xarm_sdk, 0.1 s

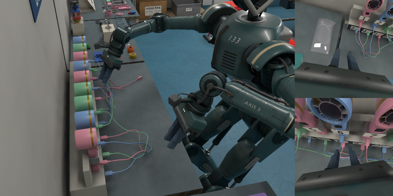R 587 -197 128, 48 17 -86, 34 -94 0, 28. L 436 350 220, 52 0 -86, 0 -100 0, 23. Base. Camera 627 926 791, -17 -80 -57, -98 22 -1
right.set_servo_cartesian([587.1, -197.1, 128.0, 179.9, -30.4, 19.8])
right.set_gripper_position(219)
left.set_servo_cartesian([436.0, 350.3, 220.4, -180.0, -31.1, -0.3])
left.set_gripper_position(180)
base.move(0.0, 0.0, 0.0)

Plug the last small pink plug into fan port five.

right.set_servo_cartesian([571.0, -209.8, 128.5, 179.9, -30.4, 34.5])
left.set_servo_cartesian([436.0, 350.5, 220.2, -179.9, -31.0, -0.3])
base.move(0.1, 0.0, 0.0)
